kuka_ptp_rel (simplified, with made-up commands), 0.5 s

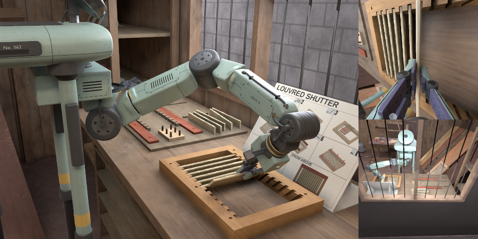R joints 22 119 114 79 -127 -115 -91, 534 -343 86, -4 64 -77, 0 -77 -64, 6. Torso joints 618. Base. Camera -44 -1040 541, 43 84 -32, 89 -46 1

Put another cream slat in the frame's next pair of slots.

PTP_REL {A1 -1.37, A2 -1.10, A3 0.06, A4 1.37, A5 -0.05, A6 0.95, A7 -0.52}
GRIP(0.3)
